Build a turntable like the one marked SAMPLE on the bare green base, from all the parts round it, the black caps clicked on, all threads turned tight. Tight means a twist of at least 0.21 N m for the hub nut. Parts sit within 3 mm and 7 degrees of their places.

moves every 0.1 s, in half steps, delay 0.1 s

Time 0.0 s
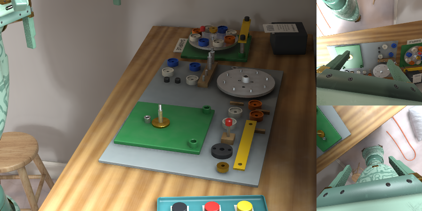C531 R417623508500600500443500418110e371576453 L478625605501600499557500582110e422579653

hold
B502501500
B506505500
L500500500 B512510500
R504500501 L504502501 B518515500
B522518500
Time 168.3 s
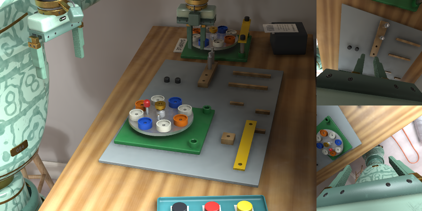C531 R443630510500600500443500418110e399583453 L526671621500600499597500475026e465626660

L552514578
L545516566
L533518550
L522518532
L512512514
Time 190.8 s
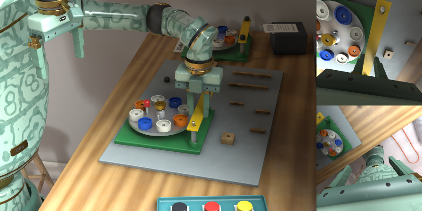C531 R443630510500600500443500418110e399583453 L520682538499600500596501472027e498641605

hold
L498500501500500500510
L500500500500500500508
L500498500
L498480499
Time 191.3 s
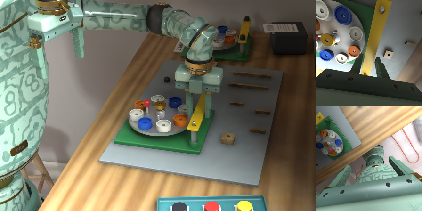C531 R443630510500600500443500418110e399583453 L521682538499600500596501472035e498641605

L497462503500502500495
L491460531498510499500
L482474566500520500500
L478490587500524500500
L477502596500524500500
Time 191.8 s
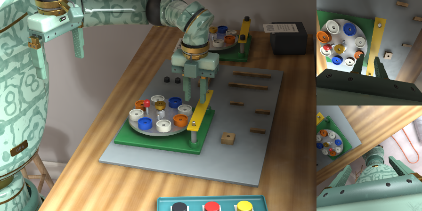C531 R443630510500600500443500418110e399583453 L518675547500600500593500463030e497637612

L477510597500524500500
L475514595502526501500
L475516595502526501500
L475518595501524502500
L475522597501524502500
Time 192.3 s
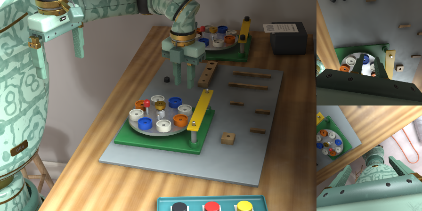C531 R443630510500600500443500418110e399583453 L512678573500600499582500442030e487637637

L475522595500524500500
L476522593500524500500
L476522593502526501500
L476522593502526501500
L477522591499524502500
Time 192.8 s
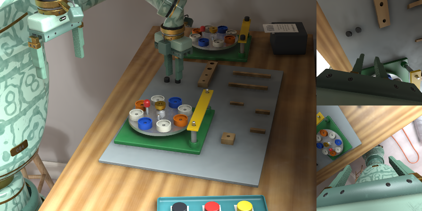C531 R443630510500600500443500418110e399583453 L506684599500600500566500425030e468627658

L479522582499524502500
L484522568500524500500
L487520550500524500500
L491518535500524500500
L497512518501516498500
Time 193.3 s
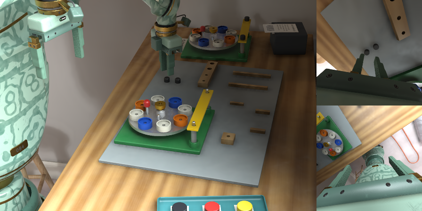C531 R443630510500600500443500418110e399583453 L501690617500600500547500412030e451617666

L498506506
L498500499502502501500
hold
L500498500500500500500
hold
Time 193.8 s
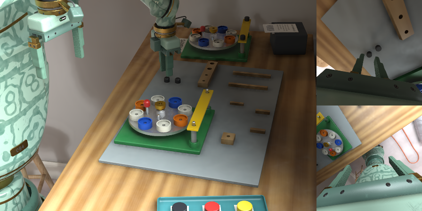C531 R443630510500600500443500418110e399583453 L501692619500600500543500410030e450617667

L500500500
L498510499
L500524500
L500528500
L500522500
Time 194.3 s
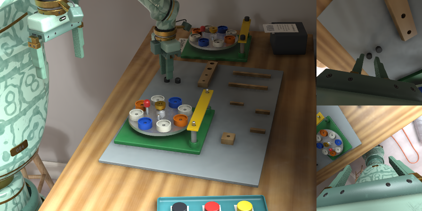C531 R443630510500600500443500418110e399583453 L501695619500600500543500410030e451617667

L498516499
L498510499
L500506500
hold
hold
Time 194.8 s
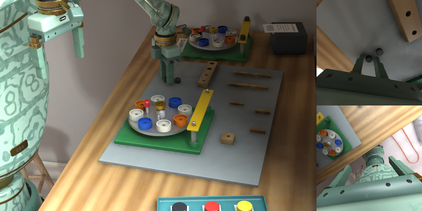C531 R443630510500600500443500418110e399583453 L501699619500600500543500410030e452618666

L498498501500500500479
hold
hold
hold
L500498500
L501484498
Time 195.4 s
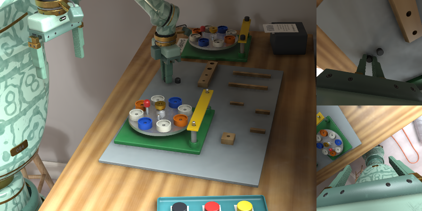C531 R443630510500600500443500418110e399583453 L501699619500600500543500410017e452618666

L499466496
L503460470
L508466438
L513474416
L516476407
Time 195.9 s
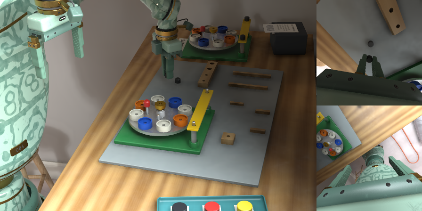C531 R443630510500600500443500418110e399583453 L502691609500600500543500410017e455619665

L516474405
L514474404
L514474404
L514474404e570542427
L515472402
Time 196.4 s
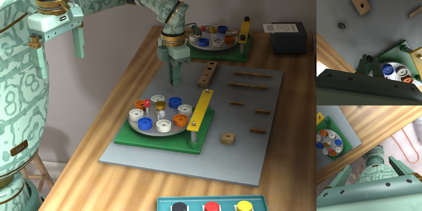C531 R443630510500600500443500418110e399583453 L507684583499600500543500410017e475633651

L517472403
L514474404
L514474404
L515476402
L515478402
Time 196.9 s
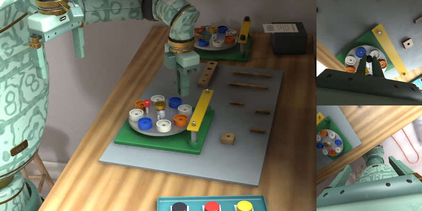C531 R443630510500600500443500418110e399583453 L511677556499600500543501410017e492638627

L514482404
L514484404
L512490412
L511496424
L508504446
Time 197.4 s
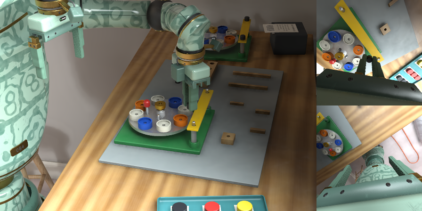C531 R443630510500600500443500418110e399583453 L515673531499600501543501410017e499636601

L507512464
L503510482
hold
hold
L499500502
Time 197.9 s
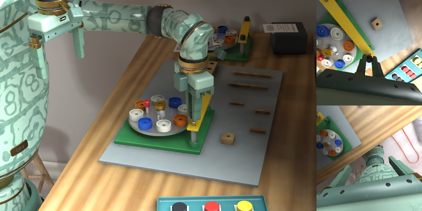C531 R443630510500600500443500418110e399583453 L516674524499600500543500410017e499637592

hold
hold
L499500502
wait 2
L499506502
L499514502
L500516500
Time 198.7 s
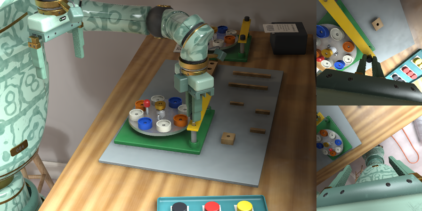C531 R443630510500600500443500418110e399583453 L517676524499600500543500410017e499638592

L498512499
L498512499
L499514502
L499514502
L498512499
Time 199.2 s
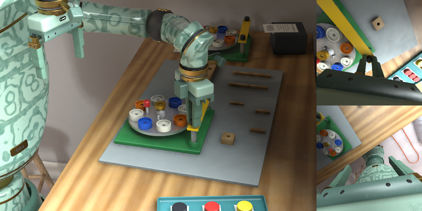C531 R443630510500600500443500418110e399583453 L517680524500600500543500410017e498641592

L500512500500500500500
L499512502
L499512502
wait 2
L499508502
L499502502500500500510
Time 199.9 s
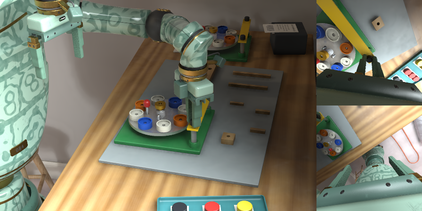C531 R443630510500600500443500418110e399583453 L516680524500600499543499410017e498641593

L500502500500500500508
hold
hold
L498496501
L498490501
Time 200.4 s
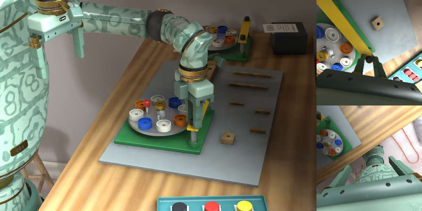C531 R443630510500600500443500418110e399583453 L516680524500600499543500410025e498641593

L499484502
L500480500
L498482499
L498488499
hold
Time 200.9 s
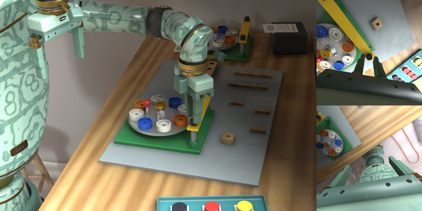C531 R443630510500600500443500418110e399583453 L516676524500600499543499410025e499638593

hold
L499500502500500500475
hold
L498498499
L498498499
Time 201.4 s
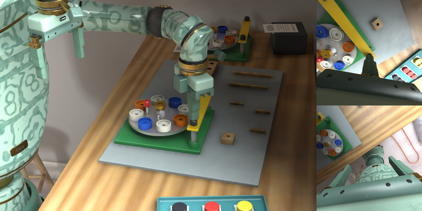C531 R443630510500600500443500418110e399583453 L516676524500600499543500410000e499638593

hold
L500504500
L500510500
L499510502
L499512504
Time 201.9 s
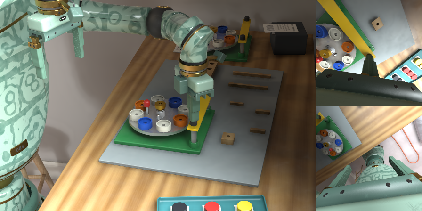C531 R443630510500600500443500418110e399583453 L516677524500600499543499410000e499639593

L499516502
L499520502
L501522502
L501526504
hold
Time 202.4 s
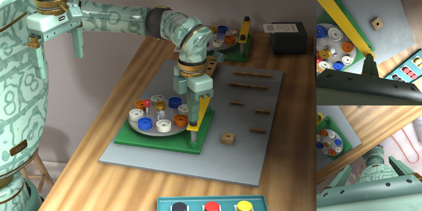C531 R442630510500600500443500418110e399583453 L516677524500600499543499410000e499639593

hold
hold
L500514500
L500500500
L500482506e502490501
L499464518502500501530e502480515
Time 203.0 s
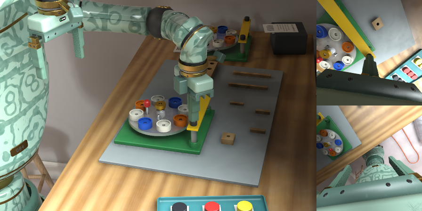C531 R443631510500600500443500418110e399583453 L516677524500600499543500410000e499639593

L493470552500500500500e500484548
L491492585
L492510602
L493516605
L491520604
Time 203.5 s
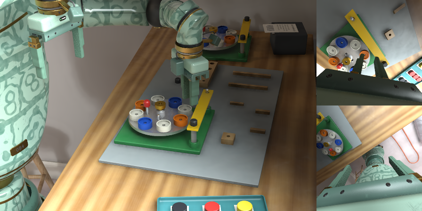C531 R443630510500600500443500418110e399583453 L515673543500600499543499410030e498637609

L490522603
L491524606
L493526606
L491526606
L491526604502500501500
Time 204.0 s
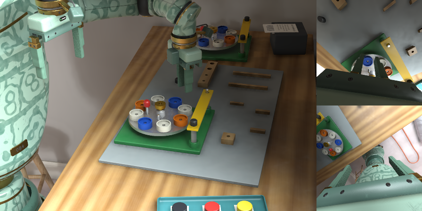C531 R443630510500600500443500418110e399583453 L513680572500600499543499410030e487638636

L492526602
L492526602
L492524602
L491524600
L491522591
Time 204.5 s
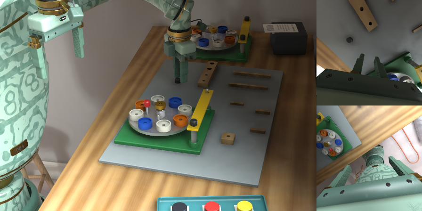C531 R443630510500600500443500418110e399583453 L511687600500600500543500410030e469628657

L493518577
L497516560
L496514541
L498508520
hold
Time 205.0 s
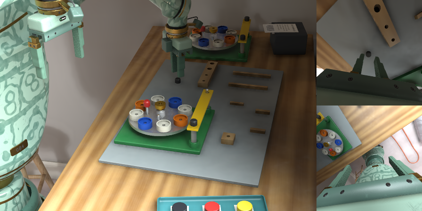C531 R443630510500600500443500418110e399583453 L510692617500600500543500410030e457619664

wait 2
L498500499
L498502499
L498512499
L498524499
L500528500
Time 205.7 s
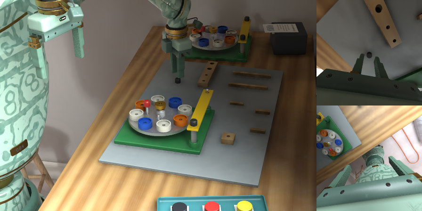C531 R443630510500600500443500418110e399583453 L509693617500600500543500410030e457619664

L500522500
L500514500
L498510499
hold
hold
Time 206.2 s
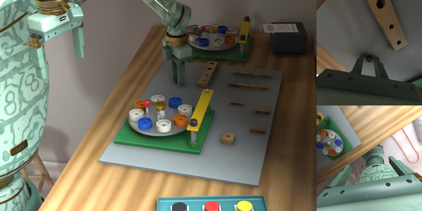C531 R443630510500600500443500418110e399583453 L509699617500600500543500410030e459620663

hold
L500498500500500500480
hold
hold
hold
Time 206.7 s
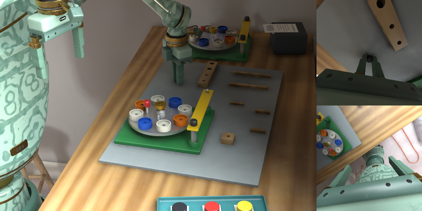C531 R443630510500600500443500418110e399583453 L509699616500600500543500410017e459620663

L500488500
L501470496
L507458477
L519458445
L528460421
L533458412
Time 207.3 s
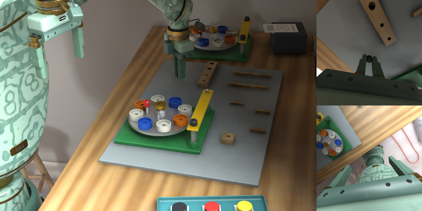C531 R443630510500600500443500418110e399583453 L512691611500600500543500410017e462622662

L532456409
L532454407
L532454407e569540425
L534458408e565522417
L531464411
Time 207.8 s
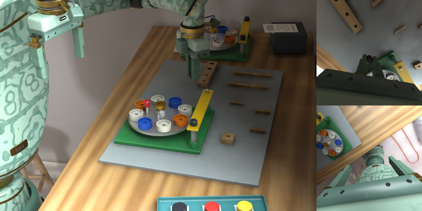C531 R443630510500600500443500418110e399583453 L520679586499600500543500410017e481636645

L526474420
L522486435
L516500455
L510506474
L503504490
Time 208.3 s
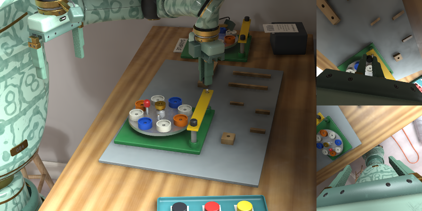C531 R443630510500600500443500418110e399583453 L528674566499600500543501410017e492638626

hold
hold
hold
L498508499
L498516499
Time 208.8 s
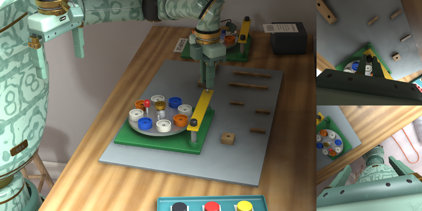C531 R443630510500600500443500418110e399583453 L528675565500600500543500410017e493638625

L498516499
L499512502
L499514502
L500514500
L498508499
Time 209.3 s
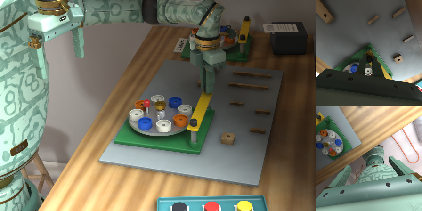C531 R443630510500600500443500418110e399583453 L528679565500600500543500410017e492641626

hold
hold
hold
L500500500
hold
hold
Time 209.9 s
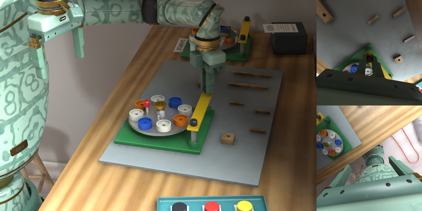C531 R443630510500600500443500418110e399583453 L528680565500600500543500410017e492641626

hold
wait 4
L500498500500500500510
L500498500500500500508
hold
hold
